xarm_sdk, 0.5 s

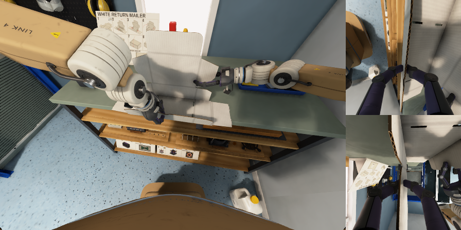R 542 -107 123, 26 91 -33, -96 27 1, 0, tips 0 -8 144, 0 5 145. L 399 42 59, 38 -25 -89, 91 -6 40, 0, tips 0 7 145, 0 -5 145. Base. Head 0 52. Camera 105 -1 433, 62 0 -79, 0 -100 0
right.set_servo_cartesian([542.0, -107.0, 123.2, 178.1, 70.9, -107.7])
right.set_gripper_position(0)
right.move_thumb(0.0, -8.0, 144.2)
right.move_index(0.0, 4.9, 145.4)
left.set_servo_cartesian([398.7, 41.9, 58.6, 155.9, 11.7, 81.2])
left.set_gripper_position(0)
left.move_thumb(0.0, 7.5, 144.8)
left.move_index(0.0, -5.3, 145.2)
base.move(0.0, 0.0, 0.0)
head.move(0.0, 51.6)

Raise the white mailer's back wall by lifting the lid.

right.set_servo_cartesian([592.1, -114.6, 115.1, 138.1, 62.6, -155.1])
right.move_thumb(0.0, 15.1, 131.1)
right.move_index(0.0, -28.9, 120.7)
left.set_servo_cartesian([396.3, 42.0, 58.3, 162.5, 11.9, 81.3])
left.move_thumb(0.0, -16.5, 129.8)
left.move_index(0.0, 28.7, 122.2)
